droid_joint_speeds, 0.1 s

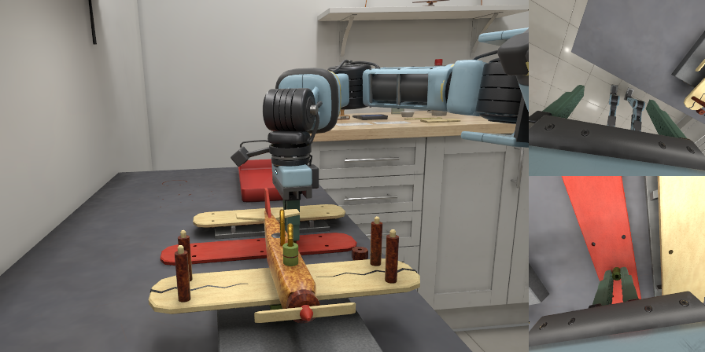R joints 130 75 -102 121 -91 85 59, 426 -371 31, 0 0 -100, -24 -97 0, 15. L joints 145 42 -90 113 -69 97 -108, 444 169 202, 0 0 -100, 0 -100 0, 110. Torso joints 326. Base. Camera 713 254 288, -35 -91 -22, -93 36 -3

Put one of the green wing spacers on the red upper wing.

[0.00, 0.00, 0.00, 0.01, 0.00, 0.00, 0.01, 0.75, 0.00, 0.01, 0.00, 0.01, 0.00, 0.00, 0.00, 0.00, 0.000, 0.000, 0.000, 0.00]
